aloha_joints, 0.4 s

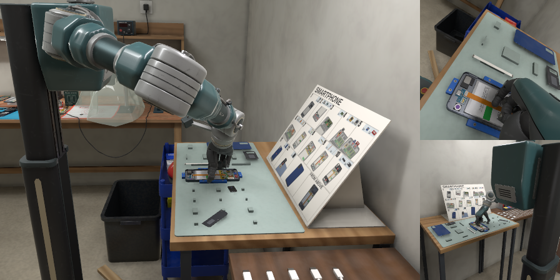R joints 77 49 -110 109 93 -42 -28, 392 -73 865, -15 -13 -98, 11 98 -14, 36, tips 15 10 114, 16 79 112, 6 43 74, -9 40 66, -22 39 60. Torso joints 766. Base. Camera 308 -979 1306, 9 94 -33, 100 -8 2
[1.350, 0.847, -1.921, 1.904, 1.624, -0.725, -0.487, 0.37, 0.015, 0.010, 0.114, 0.016, 0.079, 0.112, 0.006, 0.043, 0.074, -0.009, 0.040, 0.066, -0.022, 0.039, 0.060, 0.766, 0.000, 0.000, 0.000]

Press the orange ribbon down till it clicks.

[1.375, 0.823, -1.900, 1.933, 1.597, -0.749, -0.423, 0.15, 0.017, 0.028, 0.107, 0.017, 0.066, 0.108, 0.006, 0.043, 0.074, -0.009, 0.040, 0.066, -0.021, 0.040, 0.059, 0.766, 0.000, 0.000, 0.000]
